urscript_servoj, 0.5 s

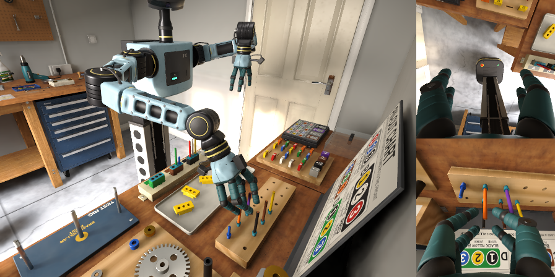R joints 83 66 -93 75 -102 47 110, 638 -465 108, 57 -5 -82, 9 100 0, 21, tips 19 -19 131, 19 19 131, -19 19 131, -19 -19 131. L joints 103 31 -81 106 -75 102 -13, 408 68 262, 0 0 -100, 0 -100 0, 112, tips 19 66 131, 19 -66 131, -19 -66 131, -19 66 131. Torso joints 748. Base. Camera 738 -850 482, -42 78 -46, 88 48 2
servoj([1.4519, 1.1436, -1.6145, 1.3070, -1.7802, 0.8221, 1.9130]) # right
rq_move(207) # right
set_thumb([0.019, -0.019, 0.131]) # right
set_index([0.019, 0.019, 0.131]) # right
set_middle([-0.019, 0.019, 0.131]) # right
set_ring([-0.019, -0.019, 0.131]) # right
servoj([1.7921, 0.5380, -1.4166, 1.8472, -1.3114, 1.7726, -0.2212]) # left
rq_move(0) # left
set_thumb([0.019, 0.066, 0.131]) # left
set_index([0.019, -0.066, 0.131]) # left
set_middle([-0.019, -0.066, 0.131]) # left
set_ring([-0.019, 0.066, 0.131]) # left
set_torso([0.748])
set_base([0.000, 0.000, 0.0000])

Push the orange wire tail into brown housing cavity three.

servoj([1.4438, 1.1414, -1.6161, 1.3030, -1.7821, 0.8120, 1.9142]) # right
rq_move(241) # right
set_thumb([0.019, -0.010, 0.131]) # right
set_index([0.019, 0.009, 0.131]) # right
set_middle([-0.019, 0.002, 0.126]) # right
set_ring([-0.019, -0.002, 0.126]) # right
set_base([0.000, 0.000, -0.0002])
